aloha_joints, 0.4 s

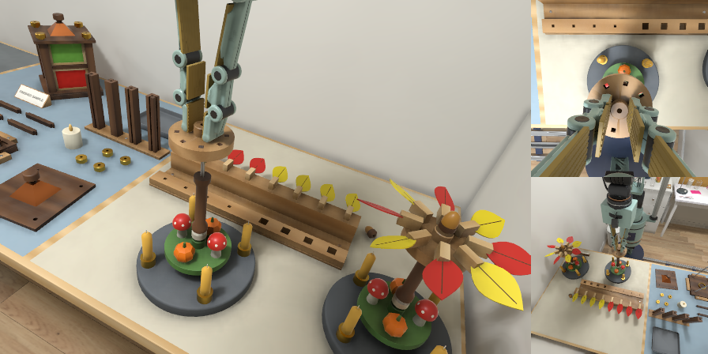R joints 1 16 108 1 56 6, 665 -7 296, 1 2 -100, -13 -99 -2, 23. Torso joints 18. Camera 303 -232 512, 77 26 -58, 42 -90 15
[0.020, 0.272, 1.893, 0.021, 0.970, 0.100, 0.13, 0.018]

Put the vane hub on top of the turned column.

[0.019, 0.273, 1.899, 0.000, 0.970, 0.115, 0.07, 0.018]
